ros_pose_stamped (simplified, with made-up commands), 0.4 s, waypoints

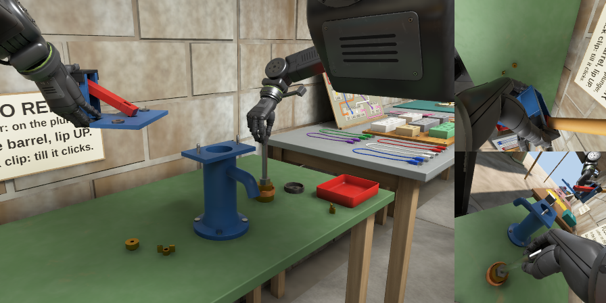R 549 -139 180, 0 -1 -100, -28 96 -1, 7, tips 12 30 104, 20 51 106, 5 46 103, -8 34 53, -18 33 48. L 518 335 346, 75 -66 -7, 11 1 99, 81, tips 13 10 103, 19 -95 102, 4 -94 105, -9 -96 100, -24 -82 89. Base. Camera -193 462 414, 81 -52 -27, -55 -84 -2
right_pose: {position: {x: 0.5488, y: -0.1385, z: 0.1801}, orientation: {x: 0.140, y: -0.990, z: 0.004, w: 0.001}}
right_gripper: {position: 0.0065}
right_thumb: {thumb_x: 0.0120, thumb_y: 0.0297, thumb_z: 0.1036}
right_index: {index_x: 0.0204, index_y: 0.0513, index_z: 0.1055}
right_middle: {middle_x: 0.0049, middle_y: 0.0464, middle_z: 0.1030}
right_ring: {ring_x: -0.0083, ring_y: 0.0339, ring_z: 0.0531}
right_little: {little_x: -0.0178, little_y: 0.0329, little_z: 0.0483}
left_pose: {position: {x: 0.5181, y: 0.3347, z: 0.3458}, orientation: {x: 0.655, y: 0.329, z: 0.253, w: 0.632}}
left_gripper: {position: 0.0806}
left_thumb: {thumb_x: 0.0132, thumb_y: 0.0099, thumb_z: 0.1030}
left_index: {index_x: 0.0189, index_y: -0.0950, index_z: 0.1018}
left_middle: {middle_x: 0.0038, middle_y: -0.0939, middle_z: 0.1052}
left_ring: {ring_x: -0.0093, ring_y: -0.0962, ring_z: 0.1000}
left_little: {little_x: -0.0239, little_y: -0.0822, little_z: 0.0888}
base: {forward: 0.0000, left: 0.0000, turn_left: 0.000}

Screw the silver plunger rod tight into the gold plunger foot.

right_pose: {position: {x: 0.5470, y: -0.1400, z: 0.1816}, orientation: {x: -0.276, y: -0.961, z: 0.001, w: 0.000}}
right_gripper: {position: 0.0000}
right_thumb: {thumb_x: 0.0153, thumb_y: 0.0468, thumb_z: 0.0974}
right_index: {index_x: 0.0183, index_y: 0.0382, index_z: 0.1007}
right_middle: {middle_x: 0.0048, middle_y: 0.0432, middle_z: 0.1015}
right_ring: {ring_x: -0.0082, ring_y: 0.0338, ring_z: 0.0501}
right_little: {little_x: -0.0170, little_y: 0.0329, little_z: 0.0456}
left_pose: {position: {x: 0.5156, y: 0.3327, z: 0.3501}, orientation: {x: 0.649, y: 0.335, z: 0.247, w: 0.636}}
left_gripper: {position: 0.0771}
left_thumb: {thumb_x: 0.0165, thumb_y: -0.0331, thumb_z: 0.1029}
left_index: {index_x: 0.0161, index_y: -0.0476, index_z: 0.1060}
left_middle: {middle_x: 0.0043, middle_y: -0.0619, middle_z: 0.1049}
left_ring: {ring_x: -0.0097, ring_y: -0.0737, ring_z: 0.1048}
base: {forward: 0.0001, left: -0.0001, turn_left: 0.000}
